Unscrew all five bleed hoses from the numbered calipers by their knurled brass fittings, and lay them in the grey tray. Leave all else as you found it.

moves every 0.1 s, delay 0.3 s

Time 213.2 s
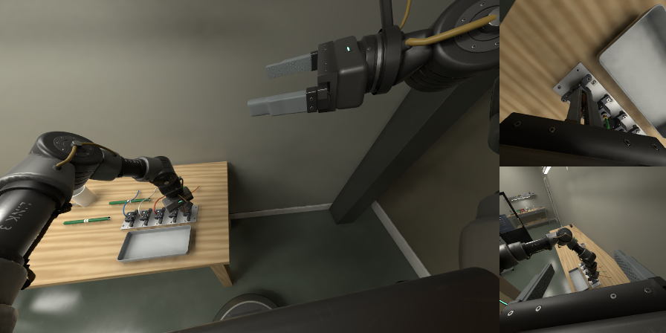C546 R505526318408529527526493596110e622530319 L425680347500600500424500435006e402563313 E491547

hold
L501500500500488500500
L501500500500474500500
L501500500500457500500
L501500500500444500500
L501500500500435500500e484524489
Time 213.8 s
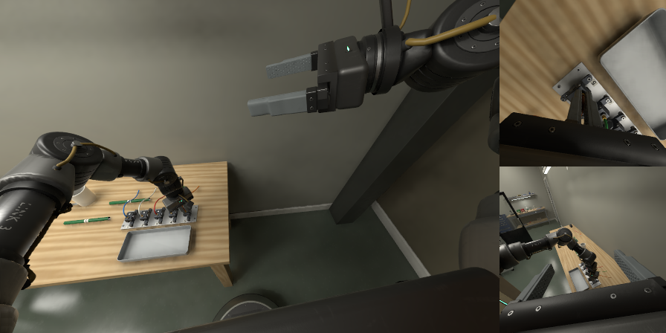C546 R505526318408529527526493596110e622530319 L425680347500600500430500428006e402563313 E491547

L501500500500433500500
L501500500500433500500
L501500500500434499500
R501500499 L501500500501434500500
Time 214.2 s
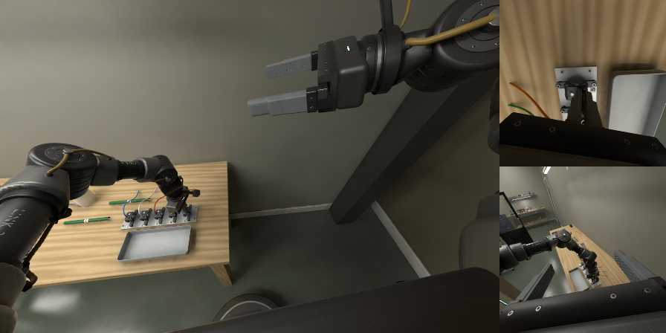C546 R505526318408529527526493596110e622530319 L425680347500600500495500400006e399568311 E491547

L501500500501433500500
L501500500500433500500
L501500499500434499500
L501500499500434499500
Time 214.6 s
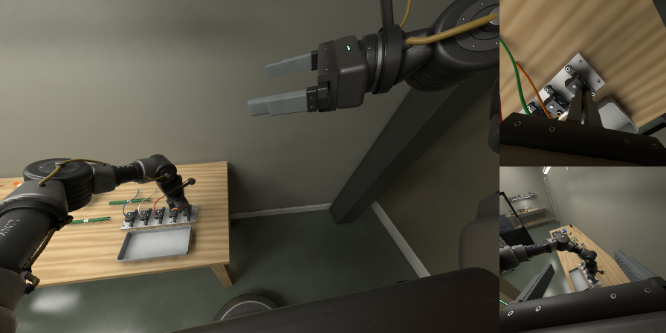C546 R505526318408529527526493596110e622530319 L425680348499600500573501431006e395576307 E491547

L501500499500433499500e498511495
L501500499500432500500
L501500499500433500500
L502500499500434500500
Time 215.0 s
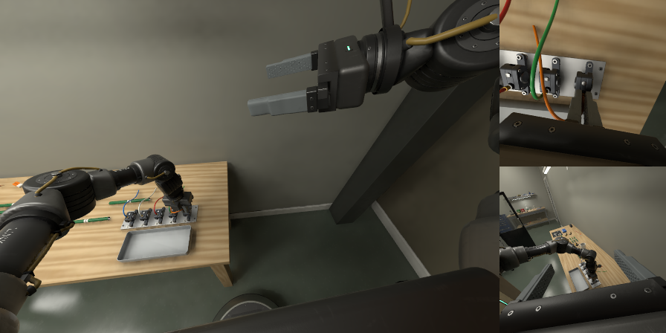C546 R505526318408529527526493596110e622530319 L425680347500600500599500511006e393581305 E491547

L502500500500435499500
L502500500500433499500e500509496
L502500500500433499500e500504499
L502500500500434500500e500501499
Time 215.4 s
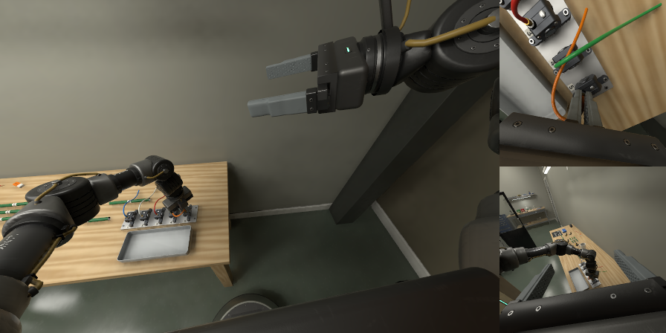C546 R505527318408529527526493596110e622531319 L424680347499600500556500583006e393586302 E491547

L502500500500434500500e500500499
L502500500500434499500e500499500
L502500500500433499500e500500500
L502500500500434499500e500500500
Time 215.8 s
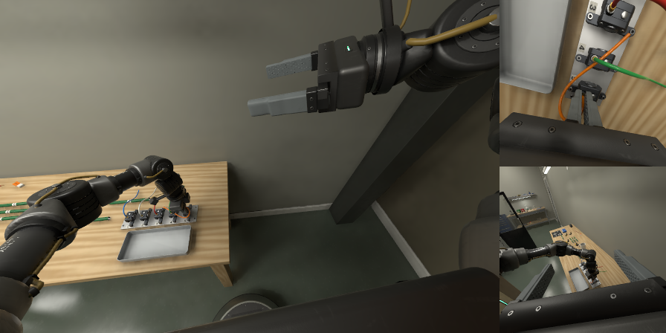C546 R505526318408529527526493596110e622530319 L424680348499600500472500596006e393588302 E491547

L502500500500434500500
L502500500500434500500e500500500
L502500501501434500500
L501500501501433500500
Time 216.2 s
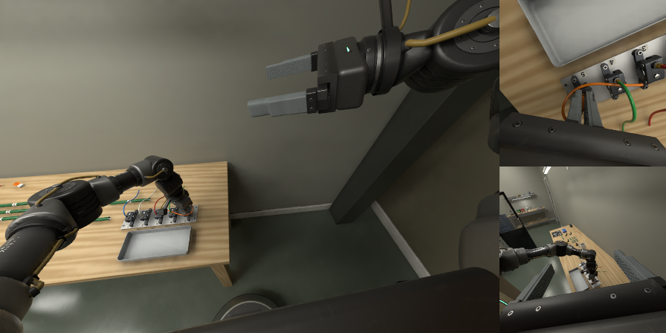C546 R505527318408529527526493596110e622531319 L424680347500600500409500541006e393589302 E491547

L501500501501436500500e500510495
L501500501500446499500
L501500501500460499500
L501500501500476500500
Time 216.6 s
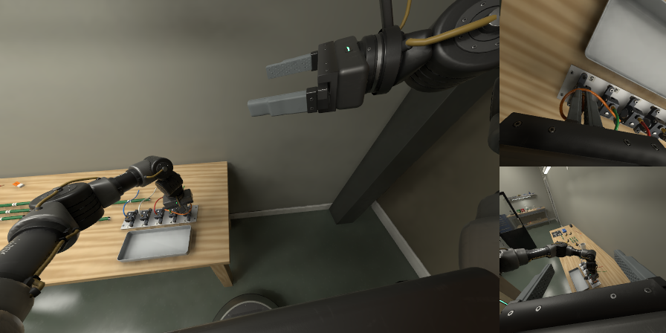C546 R505526318408529527526493596110e622530319 L425680347499600500410499457006e393590301 E491547

hold
hold
hold
L501500500501501500524
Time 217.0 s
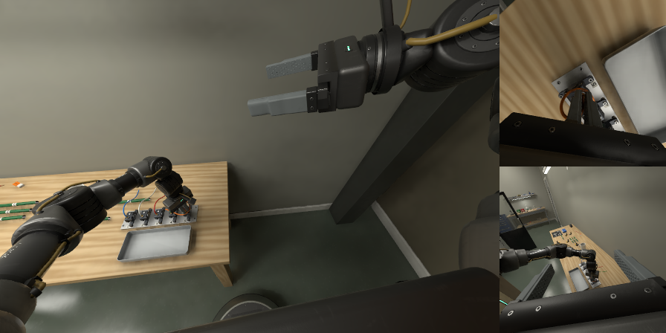C546 R505526318408529527526493596110e622530319 L425680347500600500440500420006e394593300 E491547

hold
hold
hold
hold
hold
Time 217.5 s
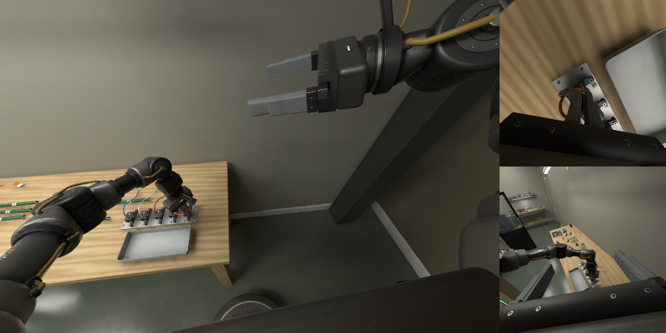C546 R505526318408529527526493596110e622530319 L425680347500600500440500420014e393593300 E491547

L499499500500502500500
L499495500500512500500
L500488501500526500500e496487504
L501476501500544500500e492466511
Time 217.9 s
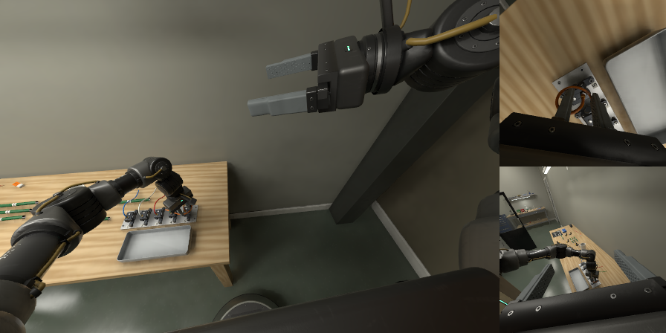C546 R505526318408529527526493596110e622530319 L425680347500600500440500420030e393593300 E491547

L501466500500558500500e490449516
L499466499499565500500e491449514
L499474498499567500500e494461509
L500486499499567500500
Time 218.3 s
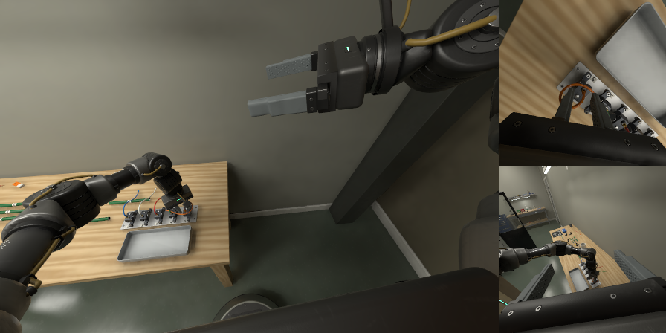C546 R505526318408529527526493596110e622530319 L425674348500600501414500449030e392588301 E491547

L500494499500567500500
L501499499500567500500
L501500499500567500500
L502500498500567500500
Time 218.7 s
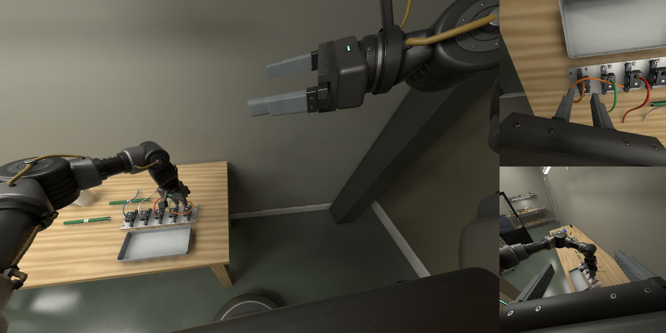C546 R505526318408529527526493596110e621530319 L425665347500600500406500534030e389572305 E491547

L503500497500568500500
L503500497500567500500
L502500497500567501500
L502500497500567500500e506483505
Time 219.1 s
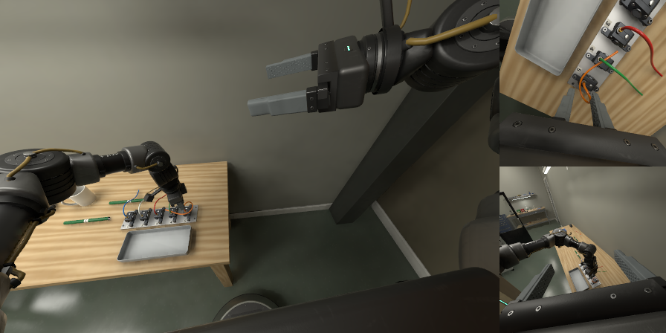C546 R505526318408529527526493596110e622530319 L425665347500600500466500594030e390568306 E491547

L502499497500567500500
L502499498500568500500
L502500498500568500500
L502500499500567500500e504492502
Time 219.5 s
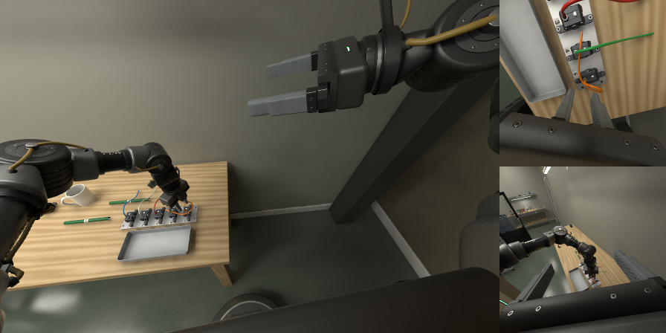C546 R505527318408529527526493596110e622531319 L426666346500600500550500586030e391563308 E491547

L501500499500567500500
L500500499500566500500e500499500
L499499500500567500500
L500500499500567500500e498502499
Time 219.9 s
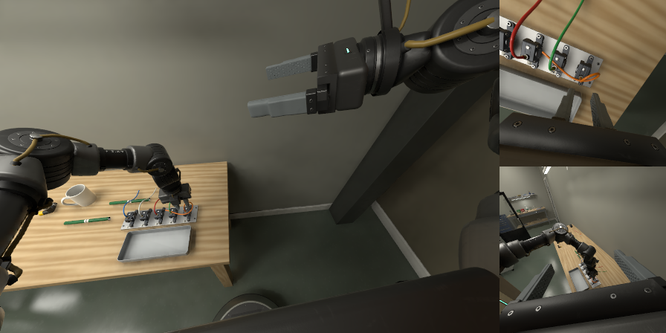C546 R505527318408529527526493596110e621530319 L427666345500600500599500516030e394558310 E491547

L500500500500568500500e499501499
L500501499500568500500e498503499
L500501501500567500500e499503499
L500507500500567500500
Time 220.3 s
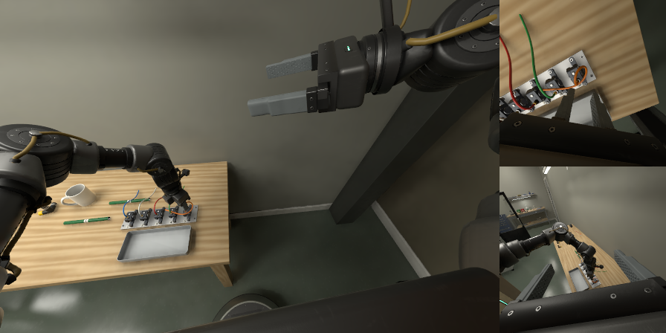C546 R505526318408529527526493596110e622530319 L427665345500600500575500434030e395556310 E491547

L500513500500566500500e503509501
L499521501500566500500e508510503
L498527501500564500500
L496527504500550500500
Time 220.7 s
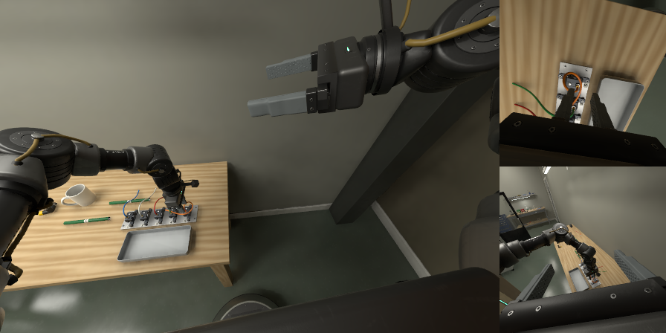C546 R505526318408529527526493596110e622530319 L427667345500600500496500400030e394558310 E491547

L494524506500532500500e519506508
L495516507500515500500
L497508504
hold
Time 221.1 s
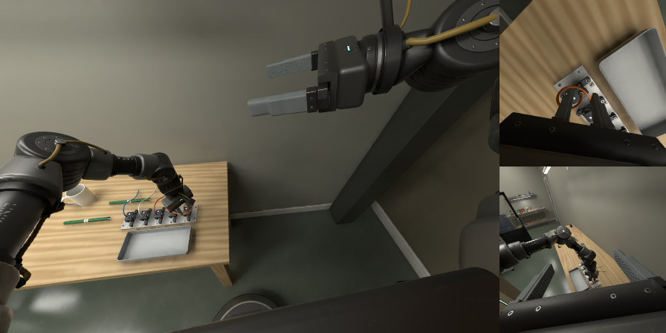C546 R505526318408529527526493596110e622530319 L426676346500600500430500429030e398562312 E491547

L499501500
hold
hold
hold
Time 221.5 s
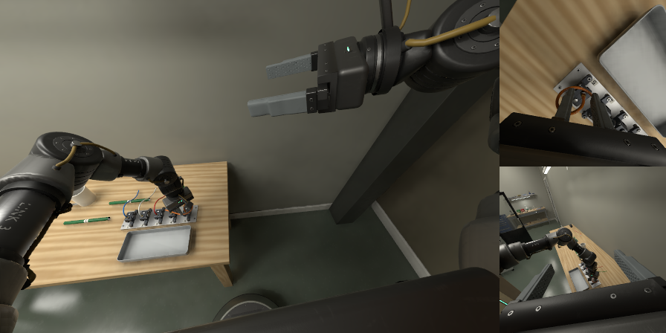C546 R505526318408529527526493596110e621530319 L425680347500600500424500435030e402563313 E491547

L501500500500500500470
hold
hold
hold
hold
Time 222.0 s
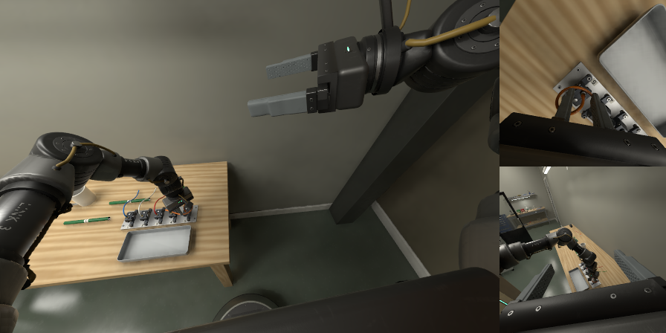C546 R505526318408529527526493596110e622530319 L425680347500600500424500435030e402563313 E491547

hold
hold
hold
L500500500500488500500
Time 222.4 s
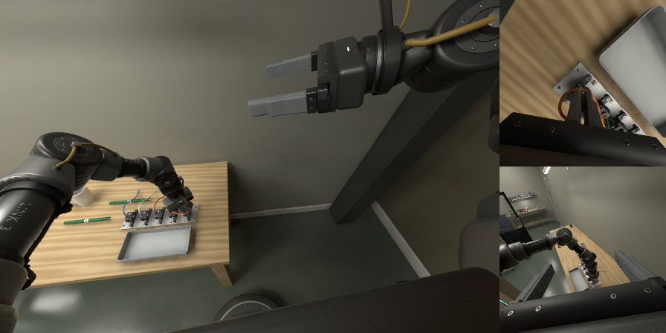C546 R505526318408529527526493596110e622530319 L425680347500600500424500435007e402563313 E491547

L501500500500474500500
L501500500500455500500
L501500500500443499500
L501500500501435499500e484522490
L501500500501432500500
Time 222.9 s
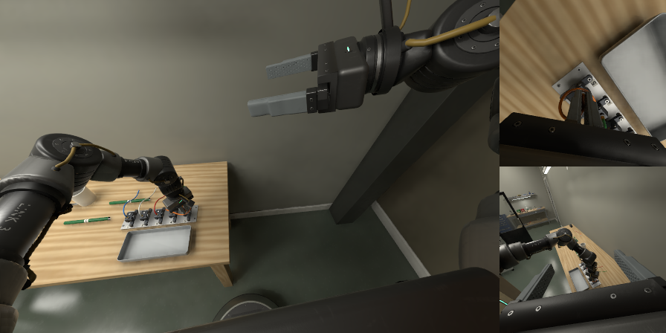C546 R505526318408529527526493596110e622530319 L425680347500600500434500425007e402564313 E491547

L500500500500432500500
L500500500500432499500
L501500500500433499500
L501500500500433500500
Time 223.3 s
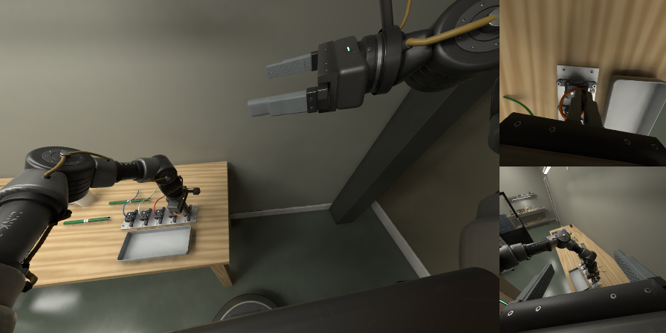C546 R505526318408529527526493596110e622530319 L425680347500600500507500400007e397571309 E491547

L501500499500433500500
L501500499500432500500
L501500499500433500500
L501499499500433500500e498510495
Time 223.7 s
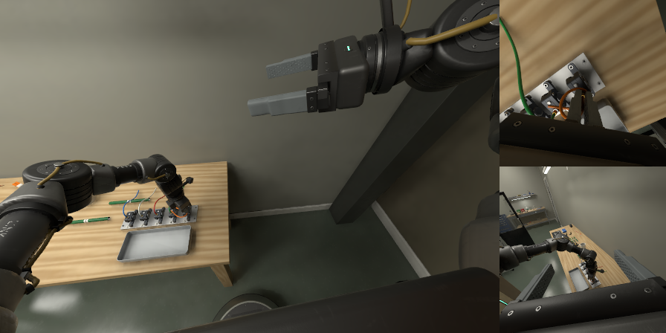C546 R505526318408529527526493596110e622530319 L425680347500600500582500442007e394577307 E491547

L501499499500433500500
L501499499500433500500
L502499499500432500500
L502499499500432500500
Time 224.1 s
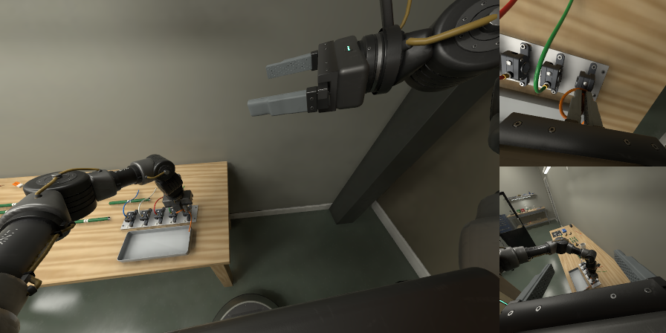C546 R505526318408529527526493596110e622530318 L425680347500600500596500527007e393583304 E491547

L502499499500433500500e500509495
L502499500500433500500e501502499
L502499500500433500500e500498500
L502499500500433500500e500499500
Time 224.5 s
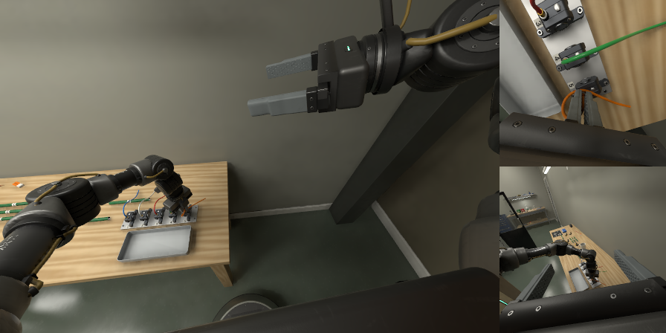C546 R505526318408529527526493596110e622530318 L425680347500600500541500591007e393587302 E491547

L502499500500432499500e499499500
L502499500501433499500e499499501
L502499500501433500500e500499501
L502499501500434500500e500499500
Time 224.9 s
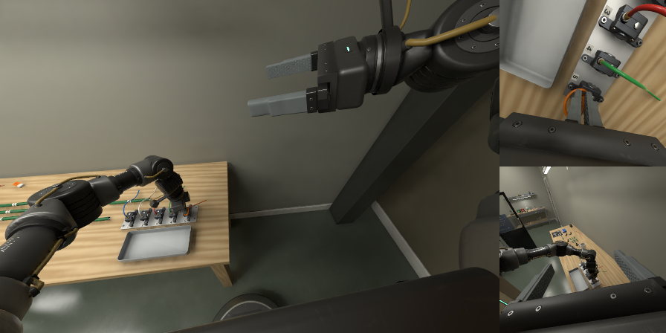C546 R505526318408529527526493596110e622530319 L424680347499600500455500590007e393588302 E491547

L502499501500433500500e501500500
L501499501500433499500
L501499501501433500500
L501498501501436500500
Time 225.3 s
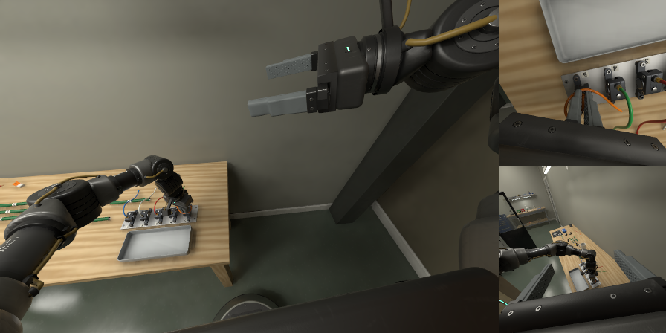C546 R505526318408529527526493596110e622530319 L425680347500600500403500522007e393588302 E491547

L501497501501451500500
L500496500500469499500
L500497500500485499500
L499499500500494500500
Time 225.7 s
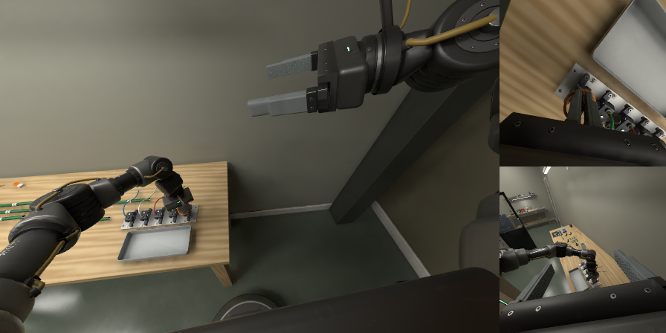C546 R505526318408529527526493596110e622530319 L425680347499600500420499440007e394591300 E491547

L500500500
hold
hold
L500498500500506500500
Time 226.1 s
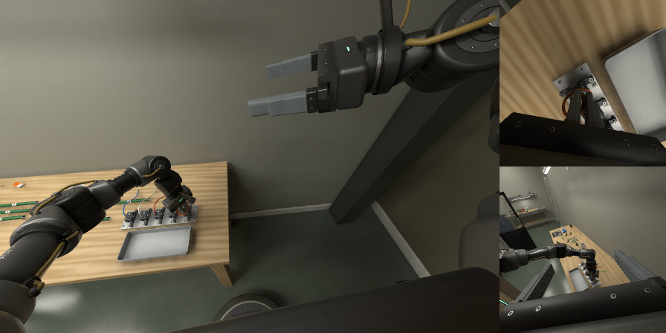C546 R505526318408529527526493596110e621530319 L425679347500600500440500420008e393593300 E491547

L500496500500514500500
L500489501500530500500e495481506
L500481500500545500500e492466511
L500468500500556500500e490450515
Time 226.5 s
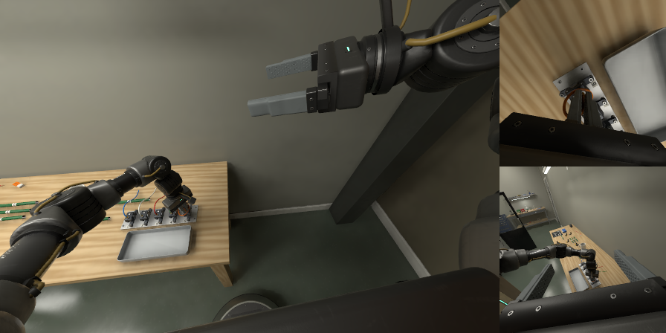C546 R505526318408529527526493596110e622530319 L425679347500600500439500421006e393593300 E491547

L500458499500560500500e490445514
L500449499499561500500e491440511
L500445499499561500500e495438510
L499446499499561500500e496443506
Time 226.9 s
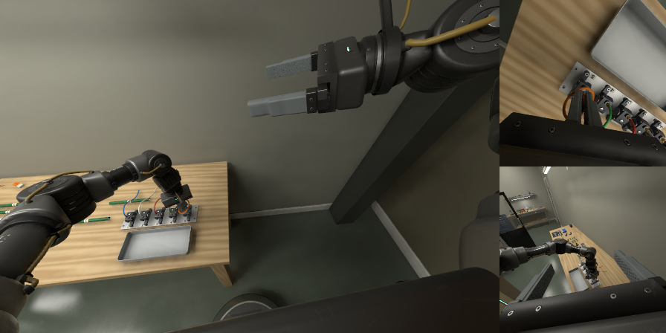C546 R505527318408529527526493596110e622530319 L425672348500600501408500461006e391582303 E491547

L498450499500561500500e494451501
L495460497500561500500e494460497
L492470494501561500500
L486483489503561498500
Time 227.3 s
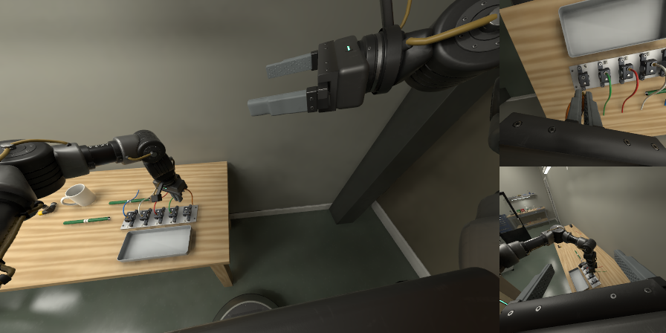C546 R505526318408529527526493596110e622530319 L425652348500600500408500540006e387559306 E491547

L480491485505561496500
L472497480509561495500
L466499476513561494500
L461500472518560493500
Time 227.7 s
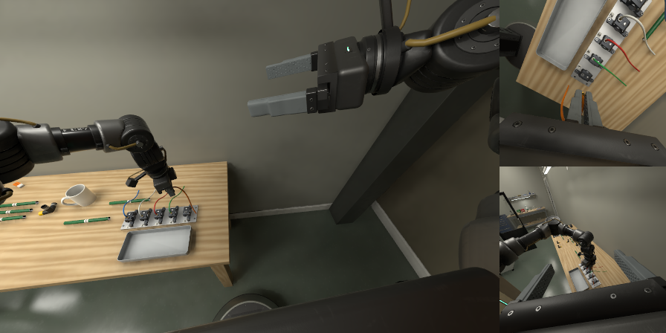C546 R505527318408529527526493596110e621530319 L422640345501600502465499594006e383547304 E491547

L459500469522558492500
L459500468526556493500
L459500469529554494500
L461500471532552497500
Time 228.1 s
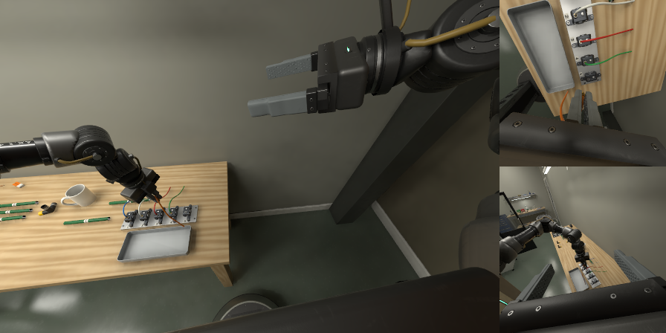C546 R505527318408529527526493596110e622531318 L410640337514598511541484590006e364546287 E491547

L462500472535552500500
L467499475538552505500
L472499480539551509500
L480500485537548513500
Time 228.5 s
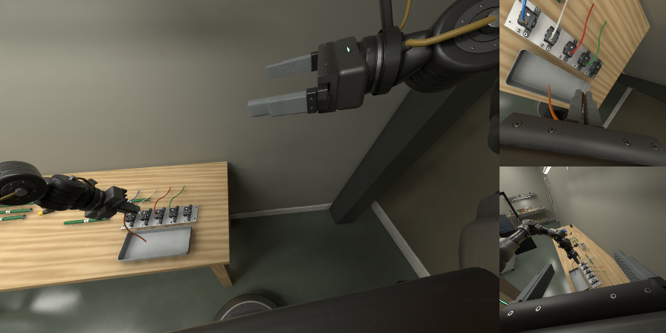C546 R505526318408529527526493596110e622531319 L395640326535589528584456531006e346551255 E491547

L486501489535545516500
L492500494528535515500
L495500497519524511500
L499499499510512506500
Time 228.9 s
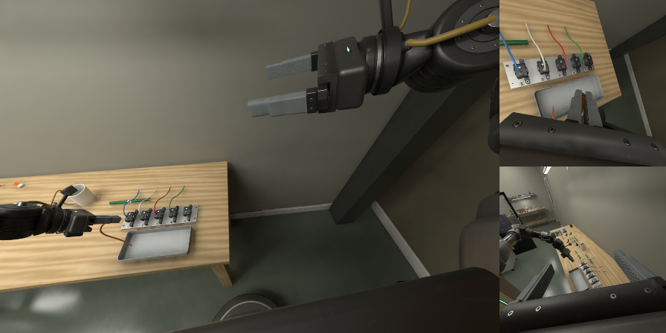C546 R505526318408529527526493596110e622531319 L384639317551576540583470453006e342555234 E491547

L500500500504505503500
L500500500
hold
hold
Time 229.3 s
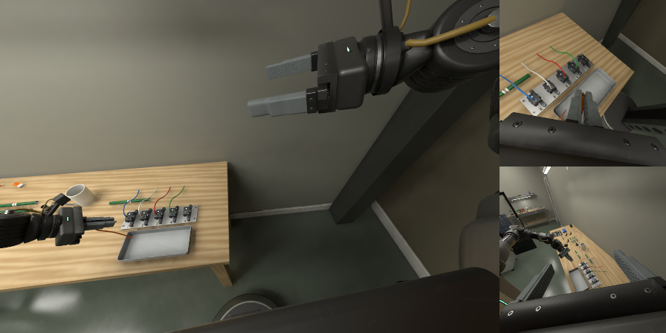C546 R505527318408529527526493596110e622530319 L382640315554572543563499422006e342556230 E491547

hold
hold
L501502500
L501505500
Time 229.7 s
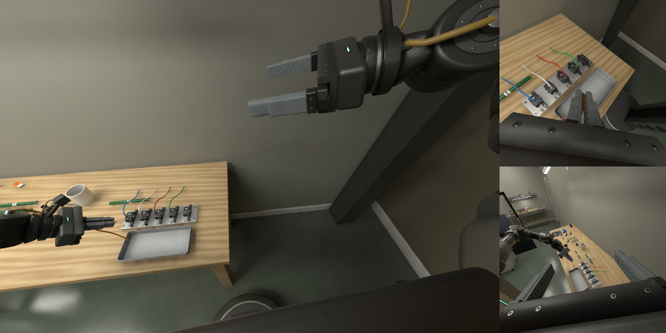C546 R505527318408529527526493596110e622530319 L381640315554572543562500422006e342556230 E491547

L504514500
L508523500
L519535501
L530542502
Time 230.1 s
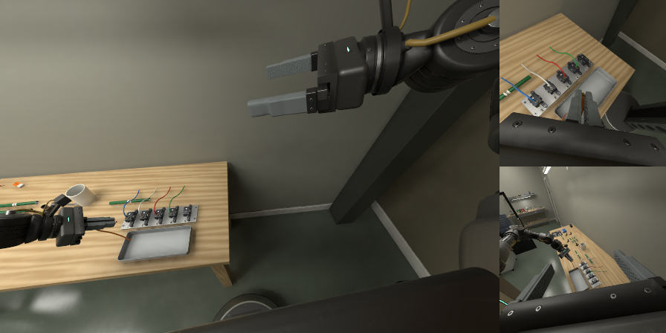C546 R505527318408529527526493596110e622530319 L382640315554572543562500422006e342556231 E491547

L546547504
L557548505499500501500e512527544
L565549505e517532549
L565549505e522537549
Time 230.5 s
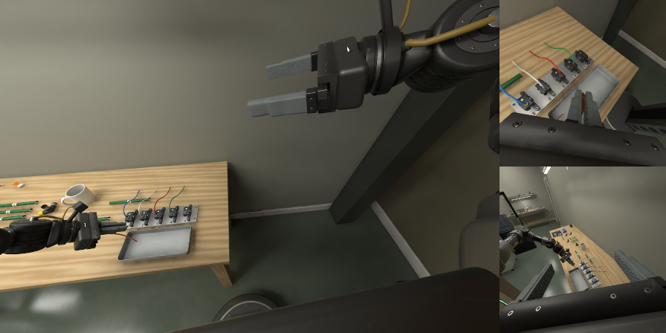C546 R505526318408529527526493596110e622530319 L388652316554573542562500421006e343560238 E491547

L560549504
L550546503
L535539502500499501500
L523531501
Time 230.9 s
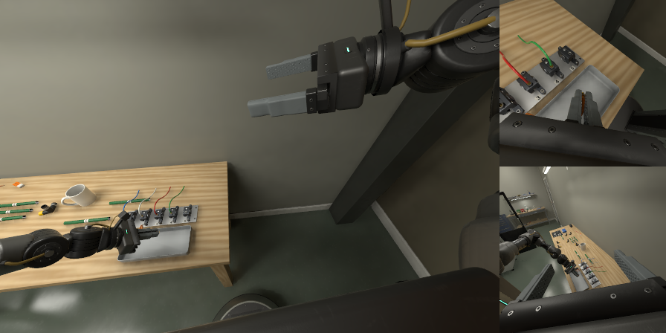C546 R505527318408529527526493596110e622530319 L410671318554573541562500421006e348572255 E491547

L511520501
L504512500
hold
L500501500
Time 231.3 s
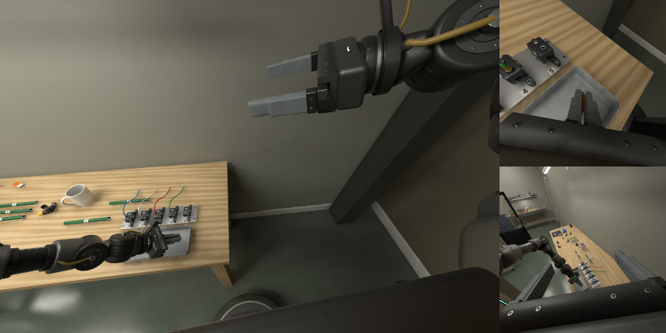C546 R505527318408529527526493596110e622530319 L425686319553574542562500422006e357586265 E491547

hold
hold
L500500500500500500524
hold
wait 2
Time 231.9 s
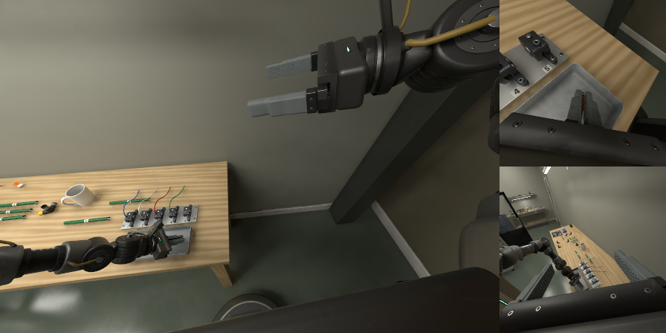C546 R505527318408529527526493596110e622530319 L427689319553574542562500422006e359588266 E491547

hold
hold
L500498500
L500494500
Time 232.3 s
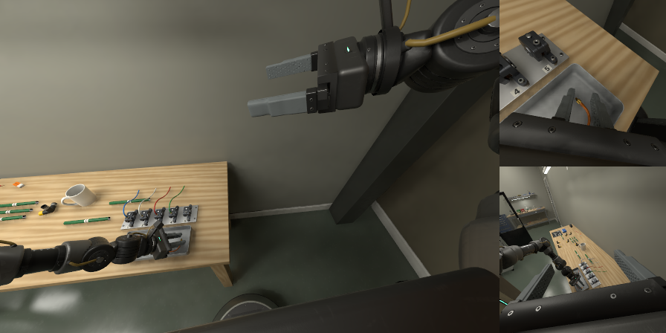C546 R505527318408529527526493596110e622530319 L427689319553574542562500422030e359588266 E491547

L500483500
L500468500501501500500
L498454504502507506500
L495447508504516515500
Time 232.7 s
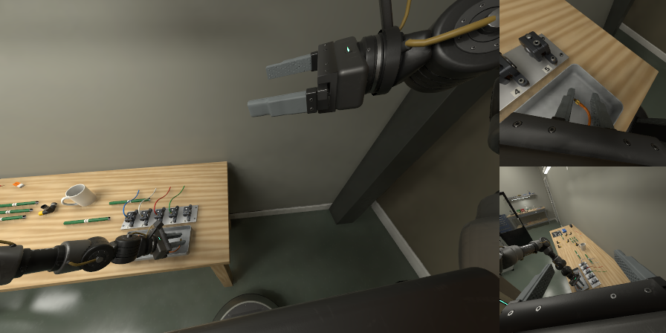C546 R505527318408529527526493596110e622530319 L427688319553574542562500422030e358588266 E491547

L491452517505526525500e498454521
L485464526503535533500
L480479534500542537500
L476490540496546537500
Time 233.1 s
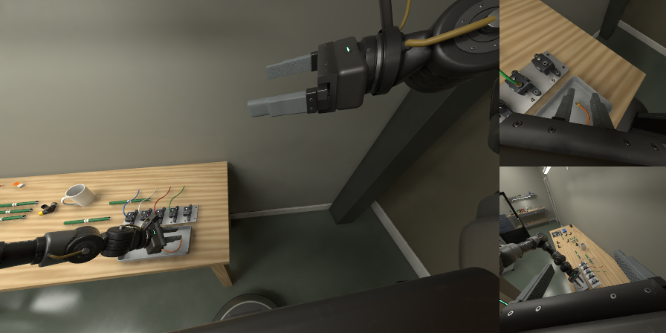C546 R505526318408529527526493596110e622531319 L426674321550577540555507417030e354577266 E491547

L475498539493547534500
L477501537491549531500
L481506528491544524500e562483555
L488513519493536516500
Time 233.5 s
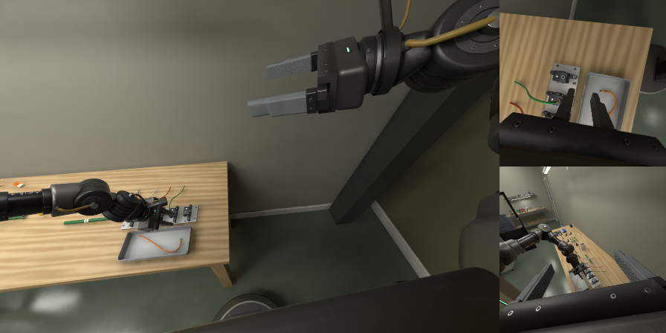C546 R505527318408529527526493596110e622530319 L419664331528594521501522402030e362561284 E491547

L492522511495524509500
L495530505
L495531503
L493528505
